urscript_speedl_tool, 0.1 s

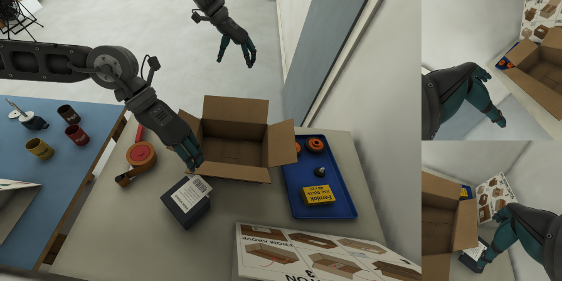R -88 399 267, 1 100 0, 79 -1 -61, 96, tips 15 -12 123, 21 106 124, 4 106 125, -13 107 122. L 70 412 645, 2 100 -5, -93 4 37, 96, tips 15 12 123, 21 -106 124, 4 -106 125, -13 -107 122. Base. Camera 1482, -3 81 58, 100 4 0

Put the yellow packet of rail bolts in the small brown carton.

speedl(in_tool([0.000, 0.000, 0.000, 0.00, 0.00, 0.00]), a=5) # right
rq_move(0) # right
set_thumb([0.000, 0.000, 0.000]) # right
set_index([0.000, 0.000, 0.000]) # right
set_middle([0.000, 0.000, 0.000]) # right
set_ring([0.000, 0.000, 0.000]) # right
speedl(in_tool([0.000, 0.000, 0.000, 0.00, 0.00, 0.00]), a=5) # left
rq_move(0) # left
set_thumb([0.000, 0.000, 0.000]) # left
set_index([0.000, 0.000, 0.000]) # left
set_middle([0.000, 0.000, 0.000]) # left
set_ring([0.000, 0.000, 0.000]) # left
set_base([0.038, 0.000, -0.20])
